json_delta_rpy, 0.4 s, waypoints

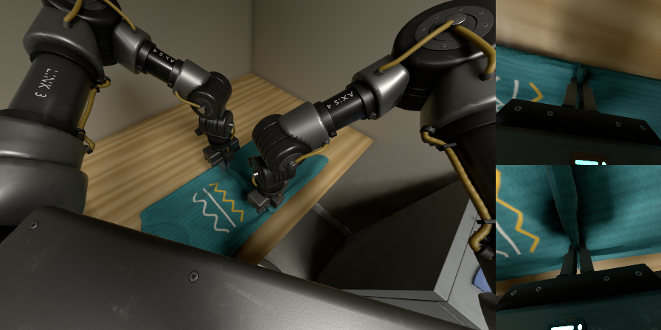R 338 19 816, 1 1 -100, 83 -55 0, 7. L 447 188 816, 0 0 -100, 84 -55 0, 7. Base. Head 14 54. Camera 119 18 1329, 56 14 -81, 25 -97 0

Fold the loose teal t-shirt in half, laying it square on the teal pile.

{"right": {"position": {"x": 0.4, "y": -0.6, "z": 14.6}, "rotation": {"roll": -0.3, "pitch": 0.2, "yaw": -0.1}, "grip": 0.05}, "left": {"position": {"x": 0.6, "y": 0.6, "z": 13.0}, "rotation": {"roll": 0.0, "pitch": 0.3, "yaw": 0.0}, "grip": 0.04}}
